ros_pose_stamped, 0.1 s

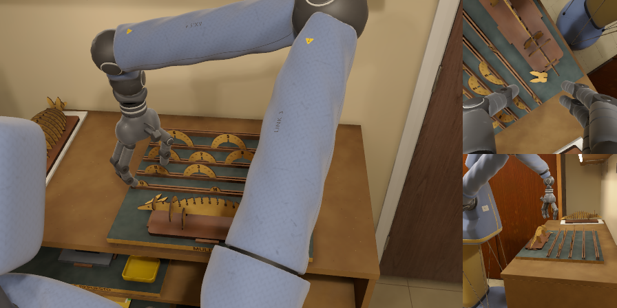R 640 56 159, -1 0 -100, -76 65 0, 79, tips 0 -52 177, 15 50 178, -15 50 178. Base. Camera -147 -307 905, 75 14 -65, 14 -99 -4
pose: {position: {x: 0.6404, y: 0.0565, z: 0.1586}, orientation: {x: 0.417, y: -0.909, z: 0.000, w: 0.004}}
gripper: {position: 0.0791}
thumb: {thumb_x: 0.0000, thumb_y: -0.0517, thumb_z: 0.1766}
index: {index_x: 0.0152, index_y: 0.0502, index_z: 0.1780}
middle: {middle_x: -0.0152, middle_y: 0.0497, middle_z: 0.1778}
base: {forward: 0.0000, left: 0.0000, turn_left: 0.000}

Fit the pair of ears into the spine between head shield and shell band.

pose: {position: {x: 0.6454, y: 0.0671, z: 0.1575}, orientation: {x: 0.336, y: -0.942, z: -0.001, w: -0.002}}
thumb: {thumb_x: 0.0000, thumb_y: -0.0511, thumb_z: 0.1765}
index: {index_x: 0.0152, index_y: 0.0508, index_z: 0.1778}
middle: {middle_x: -0.0152, middle_y: 0.0500, middle_z: 0.1778}
